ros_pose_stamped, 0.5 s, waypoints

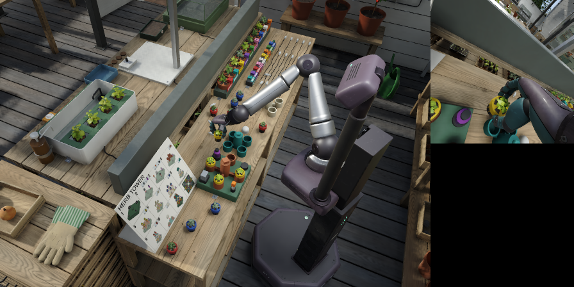R 530 198 161, 0 0 -100, 99 12 0, 40, tips 15 18 124, 24 74 126, 6 74 125, -10 43 56, -22 42 51. Base. Camera -344 1018 1461, 48 -44 -75, -65 -76 3
pose: {position: {x: 0.5299, y: 0.1983, z: 0.1612}, orientation: {x: 0.661, y: 0.750, z: 0.002, w: 0.001}}
gripper: {position: 0.0404}
thumb: {thumb_x: 0.0151, thumb_y: 0.0182, thumb_z: 0.1242}
index: {index_x: 0.0241, index_y: 0.0736, index_z: 0.1256}
middle: {middle_x: 0.0064, middle_y: 0.0736, middle_z: 0.1250}
ring: {ring_x: -0.0102, ring_y: 0.0425, ring_z: 0.0559}
little: {little_x: -0.0219, little_y: 0.0418, little_z: 0.0508}
base: {forward: 0.0000, left: 0.0000, turn_left: 0.000}

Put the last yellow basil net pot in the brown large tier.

pose: {position: {x: 0.4154, y: 0.2121, z: 0.1598}, orientation: {x: 0.610, y: 0.792, z: -0.003, w: 0.001}}
gripper: {position: 0.0255}
thumb: {thumb_x: 0.0161, thumb_y: 0.0300, thumb_z: 0.1223}
index: {index_x: 0.0234, index_y: 0.0673, index_z: 0.1246}
middle: {middle_x: 0.0062, middle_y: 0.0671, middle_z: 0.1234}
ring: {ring_x: -0.0106, ring_y: 0.0428, ring_z: 0.0556}
little: {little_x: -0.0216, little_y: 0.0418, little_z: 0.0507}
base: {forward: 0.0000, left: -0.0001, turn_left: 0.000}
